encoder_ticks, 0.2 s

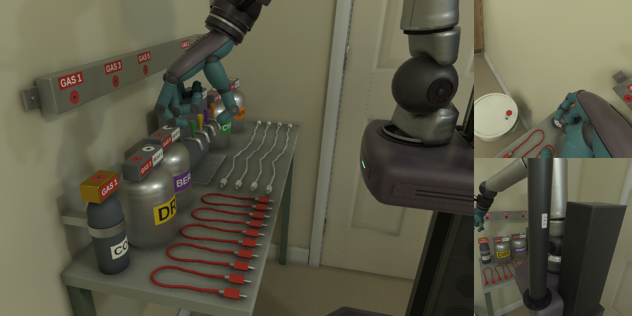R joints -20 8 18 108 -3 31 13, 418 296 332, -13 6 -99, 87 48 -9, 29, tips 16 14 111, 17 71 108, 6 44 75, -10 40 66, -22 39 60. Torso joints 698. Base. Camera 239 761 508, 23 -88 -41, -97 -26 0
1821,2143,2251,3277,2012,2406,2194,29,16,14,111,17,71,108,6,44,75,-10,40,66,-22,39,60,698,0,0,2048

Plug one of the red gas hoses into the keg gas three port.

1970,2210,2355,3329,2249,2334,1810,19,17,24,106,17,68,107,6,44,75,-10,41,67,-21,40,61,697,0,0,2048
